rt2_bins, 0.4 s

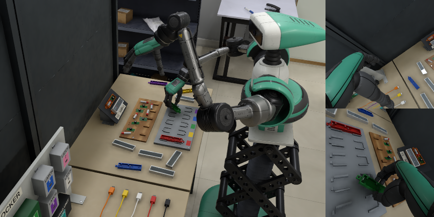R 451 -93 890, 1 3 -100, 64 77 3, 22, tips 14 28 124, 23 65 125, 7 65 126, -10 43 56, -22 42 51. L 480 366 1332, 0 0 -100, -100 0 0, 96, tips 15 12 123, 21 -106 124, 4 -106 125, -13 -107 122, -28 -104 102. Base. Camera 194 1429 1946, 16 -80 -57, -97 -24 6

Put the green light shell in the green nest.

0 107 173 128 129 128 216 237 128 128 128 128 128 128 128 128 128 128 128 128 128 128 128 128 128 128 128 128 128 0 128 128 128 128 128 128 128 128 128 128 128 128 128 128 128 128 128 128
